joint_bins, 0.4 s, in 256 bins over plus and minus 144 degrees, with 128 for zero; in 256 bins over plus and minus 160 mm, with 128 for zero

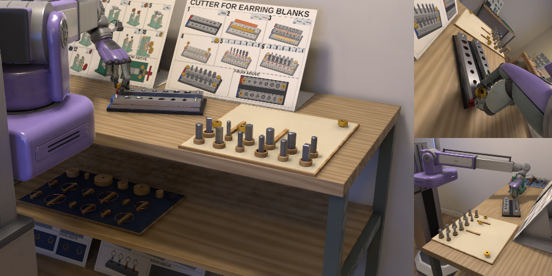R joints -26 82 265 -27 -110 133, 688 206 52, -1 -3 -100, -35 -94 3, 22, tips 14 28 122, 24 64 123, 6 64 122, -8 28 65, -17 31 57. Torso joints 702. Base. Camera -864 -854 626, 83 42 -37, 45 -89 1

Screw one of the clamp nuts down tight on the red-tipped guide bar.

126 127 60 119 150 98 93 128 123 128 127 135 127 128 134 128 127 129 133 128 128 132 128 128 128 128
